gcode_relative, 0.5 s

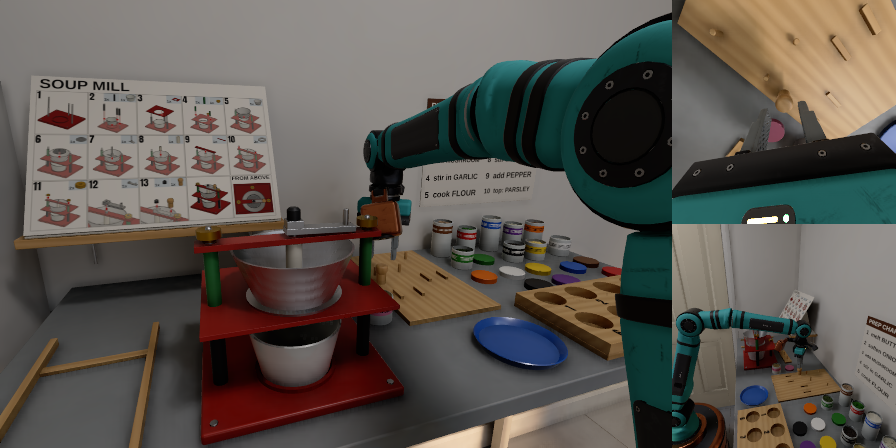R 794 23 82, 0 0 -100, -43 -90 0, 39. Base. Camera 65 265 353, 95 -18 -26, -18 -98 1

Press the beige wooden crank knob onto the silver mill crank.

G91 G1 X-0.5 Y-0.4 Z-33.1 A0.0 B0.1 C0.5 S39.1
